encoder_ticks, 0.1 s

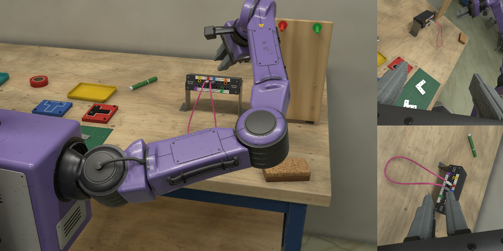R joints 127 70 77 88 94 91 -141, 564 -339 233, 44 49 -76, 56 51 65, 20. L joints 155 60 61 88 133 91 -45, 458 203 406, 22 -82 -52, -84 -43 32, 94. Torso joints 592. Base. Camera -596 -607 717, 83 26 -49, 29 -96 0
3496,2849,2923,3049,3120,3085,445,20,3817,2733,2745,3050,3562,3084,1533,94,592,0,0,2048

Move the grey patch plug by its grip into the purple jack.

3413,2833,2933,3012,3193,2925,354,16,3817,2733,2745,3050,3562,3084,1532,94,592,0,0,2048
